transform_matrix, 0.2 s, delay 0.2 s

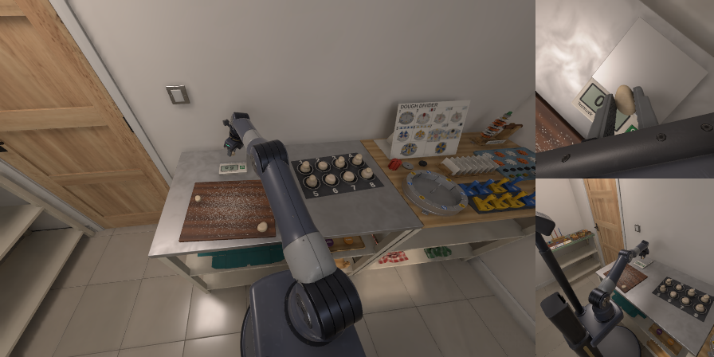R 778 200 94, 24 30 -92, 78 -62 0, 25. Base. Head -10 48. Camera 20 140 707, 66 -12 -74, -18 -98 0
matrix: 0.576 0.781 0.243 0.778 0.722 -0.625 0.298 0.200 0.384 0.003 -0.923 0.094; gripper: 0.025
base: 0.000 0.000 0.000
head: -0.176 0.839

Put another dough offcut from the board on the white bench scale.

matrix: 0.603 0.757 0.251 0.795 0.700 -0.653 0.288 0.179 0.382 0.002 -0.924 0.070; gripper: 0.024
